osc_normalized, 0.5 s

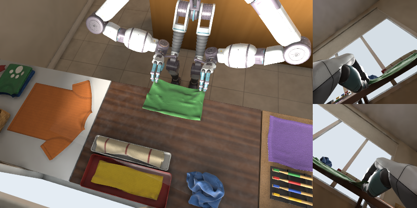R 468 -125 801, 88 0 -48, 48 1 88, 0, tips 22 54 151, 30 69 154, 6 63 152. L 466 159 802, 88 1 -47, -47 0 -88, 0, tips 19 -49 154, 30 -60 154, 6 -61 155. Base. Camera 1101 118 1812, -42 -17 -89, -26 96 -7

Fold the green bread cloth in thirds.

[-0.006, 0.001, 0.001, 0.000, 0.000, 0.000, 1.00, 0.000, 0.000, 0.000, 0.000, 0.000, 0.000, 0.000, 0.000, 0.000, -0.004, -0.001, 0.001, 0.000, 0.000, 0.000, 1.00, 0.007, -0.024, -0.013, -0.003, 0.008, -0.008, -0.002, 0.007, -0.003, 0.000, 0.000, 0.000]
